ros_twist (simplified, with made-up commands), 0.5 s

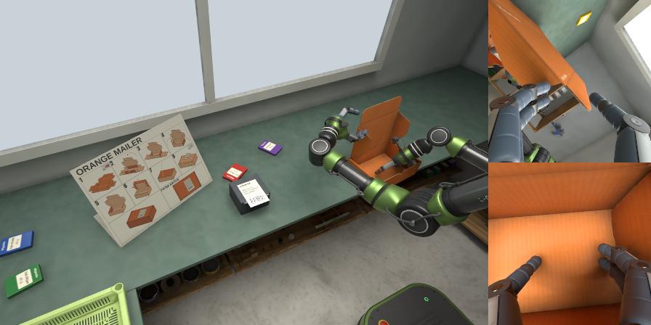R 555 -37 822, 43 -2 -90, 7 -100 5, 86, tips 0 -52 145, 12 50 147, -12 51 147. L 634 125 1047, 6 -98 -17, 74 -7 67, 59, tips 0 39 145, 12 -37 146, -12 -37 146. Base. Camera 7 896 1685, 66 -31 -68, -43 -90 0

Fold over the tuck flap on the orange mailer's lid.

right_twist: {linear: {x: 0.000, y: 0.000, z: 0.000}, angular: {x: 0.00, y: 0.00, z: 0.00}}
right_gripper: {position: 0.083}
right_thumb: {thumb_x: 0.000, thumb_y: 0.000, thumb_z: 0.000}
right_index: {index_x: 0.000, index_y: 0.000, index_z: 0.000}
right_middle: {middle_x: 0.000, middle_y: 0.000, middle_z: 0.000}
left_twist: {linear: {x: -0.006, y: -0.023, z: -0.004}, angular: {x: 0.04, y: -0.68, z: -0.01}}
left_gripper: {position: 0.059}
left_thumb: {thumb_x: 0.000, thumb_y: 0.000, thumb_z: 0.000}
left_index: {index_x: 0.000, index_y: 0.000, index_z: 0.000}
left_middle: {middle_x: 0.000, middle_y: 0.000, middle_z: 0.000}
cmd_vel: {linear: {x: 0.000, y: 0.000}, angular: {z: 0.000}}
